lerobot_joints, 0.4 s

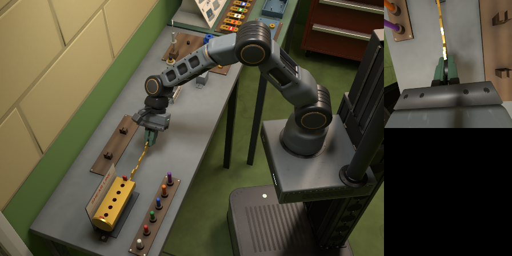R joints 13 35 95 46 51 72, 583 -16 50, 25 51 -82, 90 -44 0, 5. Torso joints 498. Base. Camera 524 850 1128, -6 -64 -76, -99 11 -1
{"j1.pos": 13.3, "j2.pos": 35.3, "j3.pos": 95.4, "j4.pos": 45.9, "j5.pos": 50.9, "j6.pos": 72.5, "grip.pos": 5, "t1.pos": 498.0, "forward.pos": 0.0, "left.pos": 0.0, "turn_left.pos": 0.0}

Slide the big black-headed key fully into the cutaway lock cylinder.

{"j1.pos": 12.4, "j2.pos": 35.5, "j3.pos": 95.0, "j4.pos": 46.0, "j5.pos": 50.6, "j6.pos": 73.2, "grip.pos": 0, "t1.pos": 498.1, "forward.pos": 0.1, "left.pos": 0.0, "turn_left.pos": 0.0}
